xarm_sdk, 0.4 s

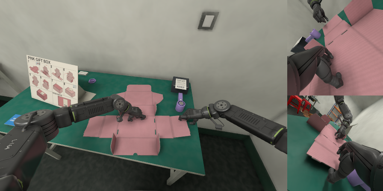R 478 -236 32, 5 29 -96, 17 94 29, 32, tips 13 9 91, 13 70 91, 5 37 62, -8 34 56, -18 33 50. L 507 44 2, 0 3 -100, -17 98 3, 32, tips 12 -9 91, 13 -70 91, 5 -37 63, -8 -34 56, -18 -33 50. Base. Camera 132 0 602, 70 0 -71, 0 -100 0
right.set_servo_cartesian([478.5, -235.9, 31.9, 163.2, 0.1, 170.0])
right.set_gripper_position(332)
right.move_thumb(12.8, 9.1, 91.2)
right.move_index(12.7, 69.7, 91.4)
right.move_middle(4.9, 36.7, 62.2)
right.move_ring(-8.3, 33.7, 55.6)
right.move_little(-17.9, 32.8, 49.9)
left.set_servo_cartesian([506.8, 43.7, 2.2, 178.1, 0.2, -170.1])
left.set_gripper_position(333)
left.move_thumb(12.2, -9.2, 91.1)
left.move_index(12.6, -70.0, 91.5)
left.move_middle(4.8, -36.9, 62.7)
left.move_ring(-8.4, -33.6, 55.7)
left.move_little(-18.2, -32.9, 50.0)
base.move(0.0, 0.0, 0.0)

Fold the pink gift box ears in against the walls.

right.set_servo_cartesian([454.7, -220.3, 66.2, 166.4, -0.2, 170.0])
right.set_gripper_position(194)
right.move_thumb(13.8, 16.6, 90.2)
right.move_index(13.7, 61.7, 91.4)
right.move_middle(4.9, 35.9, 62.3)
right.move_ring(-8.4, 33.7, 56.3)
right.move_little(-17.3, 32.4, 49.9)
left.set_servo_cartesian([505.6, 44.4, -4.7, 177.3, -0.1, -170.0])
left.set_gripper_position(375)
left.move_thumb(12.2, -9.3, 91.1)
left.move_index(11.7, -76.8, 93.7)
left.move_middle(4.9, -36.4, 62.6)
left.move_ring(-8.4, -34.0, 55.9)
left.move_little(-17.3, -32.9, 49.8)
base.move(-0.1, 0.2, 0.0)
